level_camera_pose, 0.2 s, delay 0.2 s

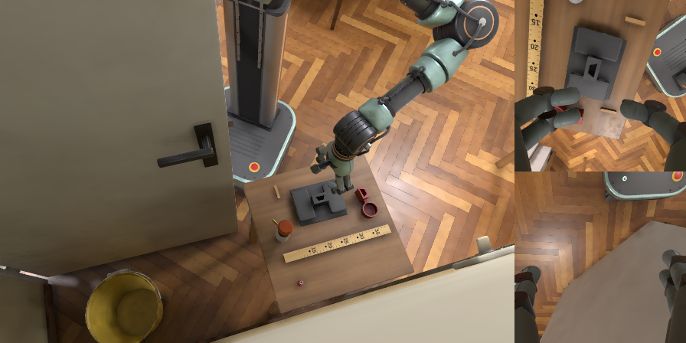R -377 1092 644, 0 100 0, 92 0 -40, 126, tips 0 -75 146, 12 74 147, -12 74 147. L 212 967 378, -6 100 -4, -45 1 89, 38, tips 0 28 130, 12 -27 130, -12 -27 130. Base. Camera 1141, 2 93 37, 100 -2 0
R406773411500600500592500460126t500500500i500500500m500500500 L553742345494600496455501589038t500500500i500500500m500500500 B500500500

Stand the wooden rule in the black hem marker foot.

L555748336491599492526510596038t500499500i500501500m500501500
